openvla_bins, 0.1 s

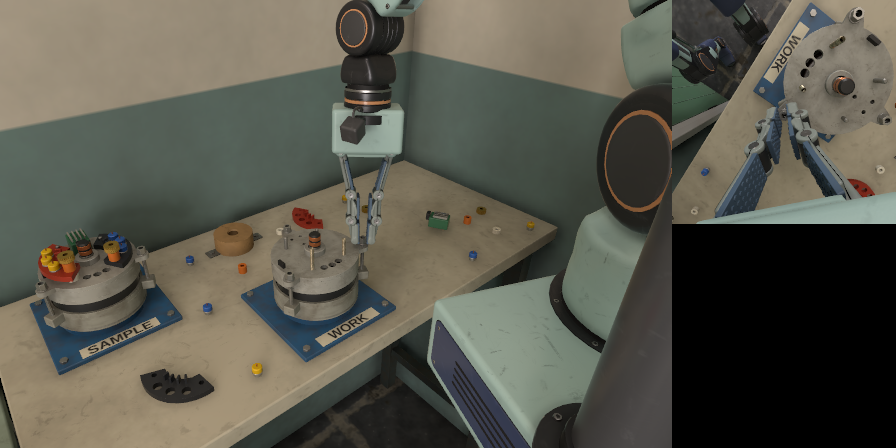R 41 8 733, -1 92 39, -100 -1 1, 10. Base. Camera 513, 0 -86 -52

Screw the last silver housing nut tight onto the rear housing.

128 128 128 128 164 150 0 128 128 128
